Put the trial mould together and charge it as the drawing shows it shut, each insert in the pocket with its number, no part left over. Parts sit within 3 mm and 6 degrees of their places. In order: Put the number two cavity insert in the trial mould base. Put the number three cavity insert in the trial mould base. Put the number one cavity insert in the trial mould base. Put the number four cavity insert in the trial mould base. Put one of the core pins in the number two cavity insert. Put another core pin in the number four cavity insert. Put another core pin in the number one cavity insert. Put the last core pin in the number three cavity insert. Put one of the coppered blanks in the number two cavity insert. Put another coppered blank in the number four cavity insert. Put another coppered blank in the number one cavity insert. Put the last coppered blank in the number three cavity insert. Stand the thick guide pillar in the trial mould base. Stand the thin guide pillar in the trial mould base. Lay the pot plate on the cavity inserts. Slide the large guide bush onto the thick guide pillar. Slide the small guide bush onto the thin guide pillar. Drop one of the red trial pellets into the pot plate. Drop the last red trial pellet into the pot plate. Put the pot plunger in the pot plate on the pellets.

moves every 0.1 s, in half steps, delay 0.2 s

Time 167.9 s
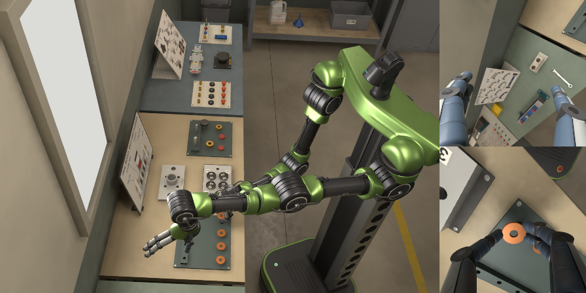C547 R518914529500600500568500427031t500476645i512524647m488524646e602864565 L471803416453587486581549532126t500575645i512426647m488426647e566758443

R479480623
R479484623500500500500
R479490623
R479494623500500500500
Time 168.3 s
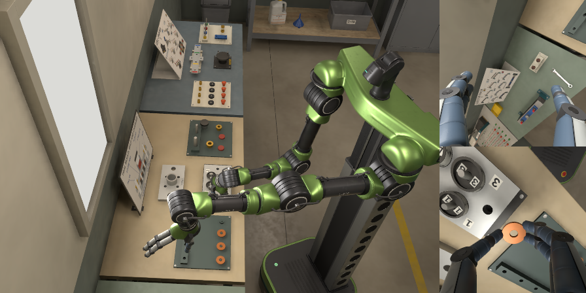C547 R513909549501600499568499427031t500476645i512524647m488524646e605865569 L471803416453587486581549532126t500575645i512426647m488426647e566758443

R479498623
R479498623
R481500615
R483502603
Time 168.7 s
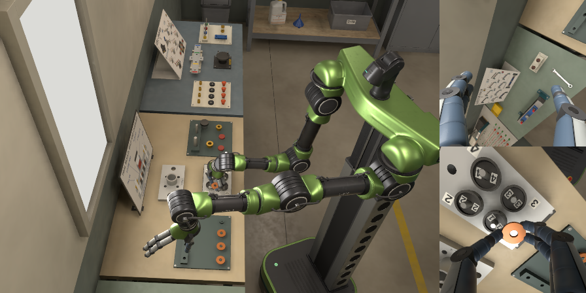C547 R509908570501600498568498427031t500476645i512524647m488524646e605865572 L471803416453587486581549532126t500575645i512426647m488426647e566758443

R486510577
R493516549500500500500
R498518524
R501516510
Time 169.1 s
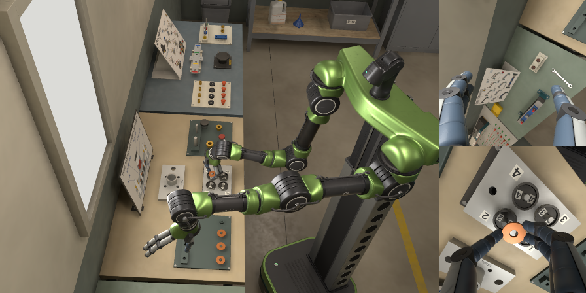C547 R506910586501600498568498427031t500476645i512524647m488524646e603864574 L471803417453587486581549532126t500575645i512426647m488426647e566758443

hold
hold
hold
hold
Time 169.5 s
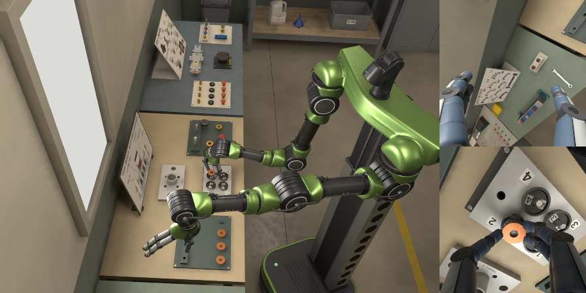C547 R506912589501600498568498427031t500476645i512524647m488524646e603864574 L471803416453587486581549532126t500575645i512426647m488426647e566758443

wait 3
R501500498
R501502498
R499504497
R500504500
R500504500
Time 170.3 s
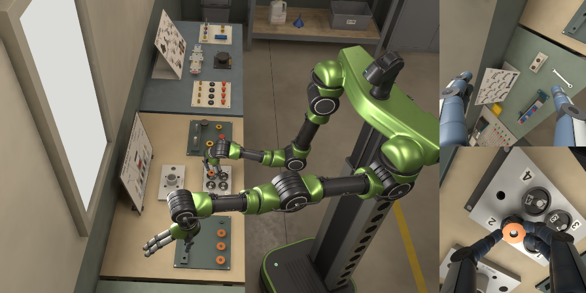C547 R506913588501600498568498427031t500476645i512524647m488524646e603864574 L471803417453587486581549532126t500575645i512426647m488426647e566758443

R502504501
R503504499t500510497m500491497
R503504499
R503504499
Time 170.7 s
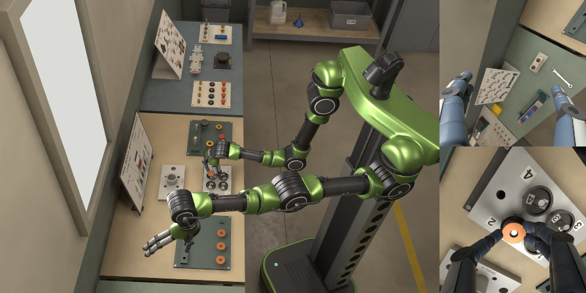C547 R505914588501600498568498427031t500476645i512524647m488524646e603864574 L471803417453587486581549532126t500575645i512426647m488426647e566758443

Rt500508498i500491498m500493498
Rt500507498i500492498m500494498
hold
Ri500493498
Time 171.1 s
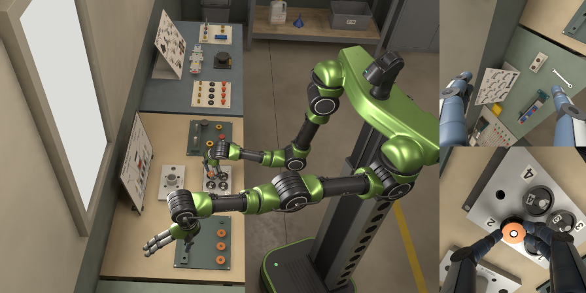C547 R505915588501600498568498427031t500476645i512524647m488524646e603864574 L471803417453587486581549532126t500575645i512426647m488426647e566758443

Rt500507499
Rt500505499i500495499m500496499
Rt500502500i500498500m500499500
Rt500500499i500501500m500501500
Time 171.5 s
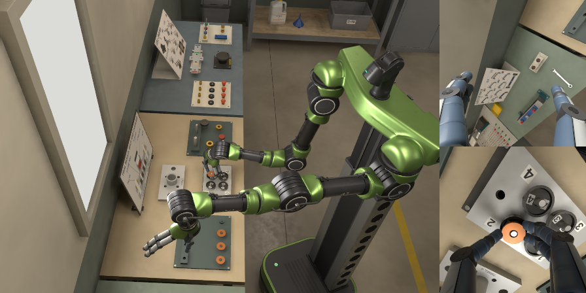C547 R505915588501600498568498427032t500475646i512524647m488524646e603864574 L471803417453587486581549532126t500575645i512426647m488426647e566758443

Rt500498500i500502500m500502500
Rt500497500i500503500m500503500
Rt500497500i500503500m500503500
Rt500497500i500504500
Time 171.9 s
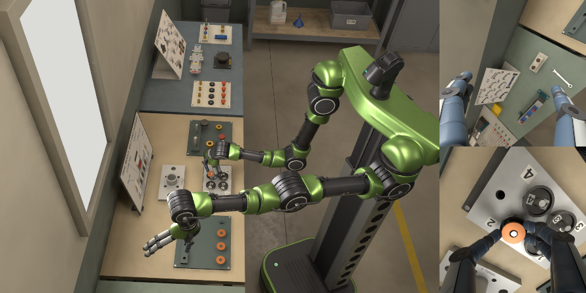C547 R505915588501600498568498427036t500473645i512526647m488526646e603864574 L471803417453587486581549532126t500575645i512426647m488426647e566758443

hold
hold
Rt500499500
Rm500501501
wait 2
R503496499t500498500i500502500m500502500
R504492497
R505482487502500501500t500498500
